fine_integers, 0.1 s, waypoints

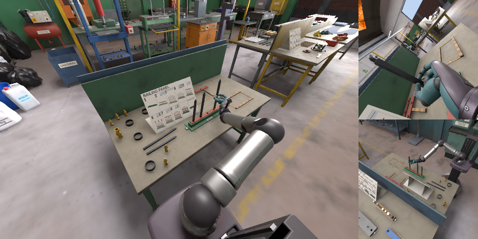R 576 -560 183, 100 4 1, 4 -100 -5, 0, tips 17 35 106, 19 57 109, 6 40 64, -10 43 56, -22 41 51. Base. Head -31 45. Camera 11 108 753, 61 -36 -71, -52 -86 0
57608,-55964,18328,-21694,113,-21812,0,1660,3465,10644,1863,5669,10920,567,4004,6415,-1014,4317,5585,-2191,4146,5088,0,0,0,-5423,7844

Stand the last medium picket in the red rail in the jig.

57397,-55537,17656,-21786,330,-21908,0,2085,5687,9194,2361,3447,9092,544,4012,6327,-1026,4343,5566,-2151,4145,5087,6,-13,-1,-5258,7881
